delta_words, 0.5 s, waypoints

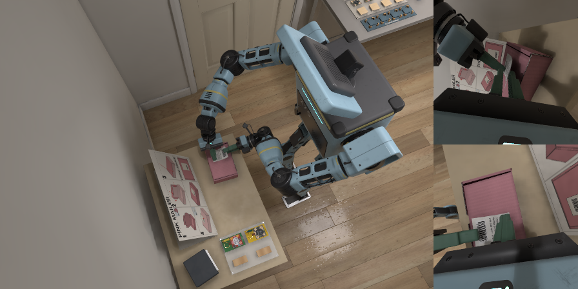R -94 1513 558, 13 85 -50, -96 -1 -27, 0. L -33 1506 589, -92 30 -24, 29 95 8, 12. Base. Camera 1576, -5 92 38, 100 5 0

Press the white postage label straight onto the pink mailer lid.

R down 5 away 2 tipaway 0 L right 12 up 9 away 2 tipaway 0 B500500500
